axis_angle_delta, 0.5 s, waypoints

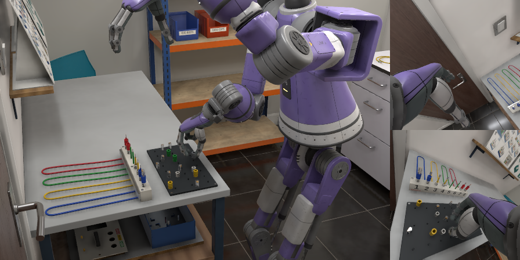R 344 -26 67, 0 0 -100, 78 -63 0, 17, tips 15 31 125, 24 63 125, 7 62 125, -10 41 66. L 536 209 497, 0 0 -100, -100 0 0, 96, tips 15 12 123, 21 -106 124, 4 -106 125, -13 -107 122. Base. Camera 765 1157 773, -31 -84 -45, -94 35 -1

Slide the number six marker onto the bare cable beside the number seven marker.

right position: -0.3 0.8 -4.5; rotation: -0.37 0.44 0.82 0.1; thumb: 0.0 -0.1 -0.1; middle: 0.0 0.0 0.0; ring: 0.0 0.0 0.0
left position: 0.0 0.0 -0.1; rotation: 0.77 0.61 0.19 0.2
base: 0.1 0.0 0.0
